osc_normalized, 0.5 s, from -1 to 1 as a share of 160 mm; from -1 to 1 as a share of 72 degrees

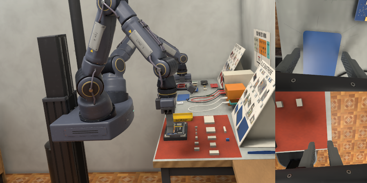R 389 -333 892, 0 0 -100, 0 -100 0, 24. L 408 584 801, 0 0 -100, 100 -1 0, 84. Base. Camera 486 -1441 1286, -18 96 -22, 98 16 -10

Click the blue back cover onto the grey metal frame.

[0.000, 0.000, 0.000, 0.000, 0.000, 0.000, 0.56, -0.001, 0.000, -0.046, -0.001, 0.001, 0.004, -0.53, 0.000, 0.000, 0.000]
